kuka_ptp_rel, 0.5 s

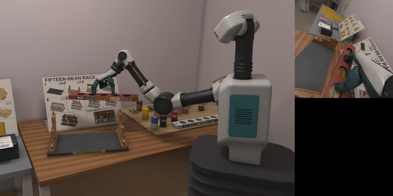R joints 68 6 75 21 -104 -9, 666 -221 211, -3 10 -99, 95 32 0, 72, tips 15 4 125, 23 90 125, 7 91 125, -10 42 56, -22 42 51. Torso joints 290. Base. Camera 83 1059 612, 25 -93 -28, -96 -28 4

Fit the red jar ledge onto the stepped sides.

PTP_REL {A1 -0.09, A2 0.05, A3 0.31, A4 0.08, A5 -0.16, A6 0.07}
GRIP(56.8)
SET_base({forward 7.0, left -23.0, turn_left 9.59})
